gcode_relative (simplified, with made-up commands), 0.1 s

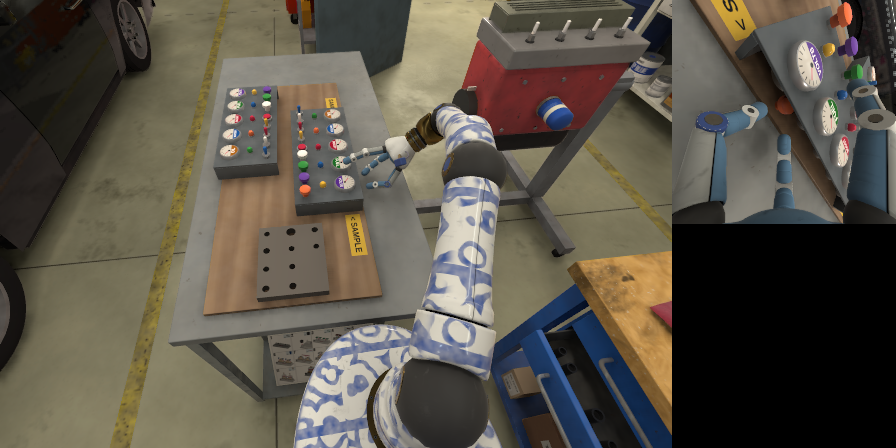R 641 -34 914, -3 77 -64, 85 35 39, 79, tips 0 -30 147, 71 41 146, -26 15 147. Base. Camera 14 140 1542, 60 -9 -80, -14 -99 0

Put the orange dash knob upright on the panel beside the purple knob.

G91 G1 X0.0 Y2.5 Z-1.3 A0.0 B0.0 C0.0 S78.5
